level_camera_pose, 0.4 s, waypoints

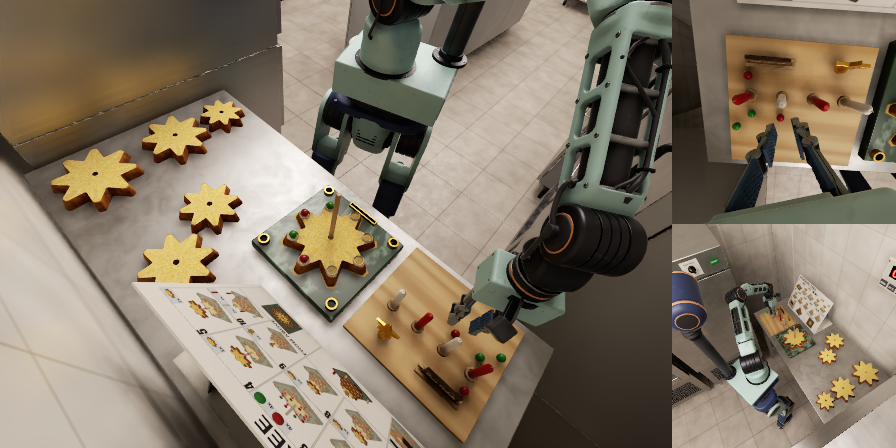R 294 533 171, 0 100 0, -92 0 40, 28. Base. Camera 608, 9 82 56, 99 -11 0
R573633293500600500408500540028 B500500500

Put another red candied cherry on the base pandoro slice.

R574635291500600500409500541028
